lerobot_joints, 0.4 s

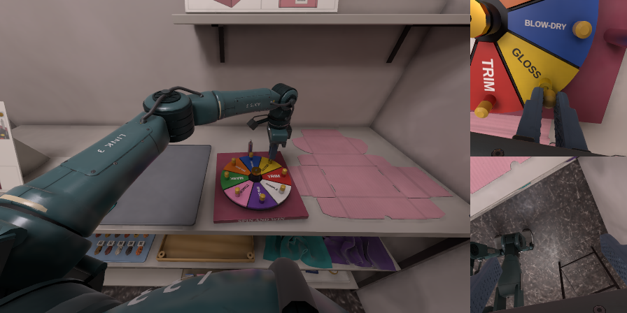R joints -6 108 18 113 -69 93 -152, 352 -398 1052, 0 0 -100, 0 -100 0, 110. L joints 94 3 -97 53 -83 86 -28, 577 14 936, 2 0 -100, 97 23 2, 14. Torso joints 360. Base. Head 16 40. Camera 111 23 1297, 74 21 -64, 27 -96 0
{"right_j1.pos": -5.8, "right_j2.pos": 108.3, "right_j3.pos": 18.1, "right_j4.pos": 113.4, "right_j5.pos": -68.5, "right_j6.pos": 93.3, "right_j7.pos": -152.1, "right_grip.pos": 100, "left_j1.pos": 94.3, "left_j2.pos": 3.4, "left_j3.pos": -97.0, "left_j4.pos": 52.7, "left_j5.pos": -83.3, "left_j6.pos": 86.2, "left_j7.pos": -28.0, "left_grip.pos": 13, "t1.pos": 359.7, "forward.pos": 0.0, "left.pos": 0.0, "turn_left.pos": 0.0, "pan.pos": 15.8, "tilt.pos": 40.0}

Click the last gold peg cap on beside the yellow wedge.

{"right_j1.pos": -5.9, "right_j2.pos": 108.4, "right_j3.pos": 18.1, "right_j4.pos": 113.4, "right_j5.pos": -68.5, "right_j6.pos": 93.2, "right_j7.pos": -152.1, "right_grip.pos": 100, "left_j1.pos": 94.1, "left_j2.pos": 3.0, "left_j3.pos": -97.1, "left_j4.pos": 52.6, "left_j5.pos": -83.1, "left_j6.pos": 86.6, "left_j7.pos": -27.7, "left_grip.pos": 0, "t1.pos": 359.8, "forward.pos": -0.1, "left.pos": 0.1, "turn_left.pos": 0.0, "pan.pos": 15.7, "tilt.pos": 40.0}
